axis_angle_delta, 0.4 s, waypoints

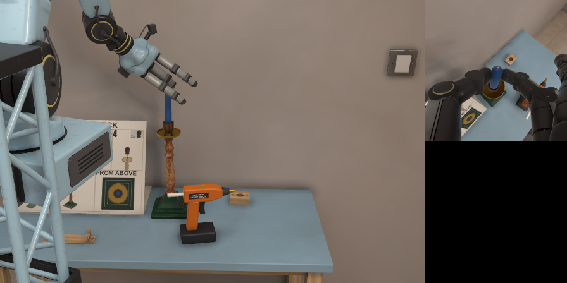R 692 4 429, 61 -36 -71, -50 -86 1, 11, tips 0 -18 176, 30 97 176, 0 16 178, -30 99 175. Camera -658 -627 878, 87 31 -39, 34 -94 0

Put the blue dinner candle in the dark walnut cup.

position: 0.0 0.0 -1.0; rotation: 0.86 -0.51 -0.06 1.0; gripper: 0.0; thumb: 0.0 1.0 -0.4; index: 0.0 0.0 0.0; middle: 0.0 -1.8 -0.7; ring: 0.0 0.0 0.0
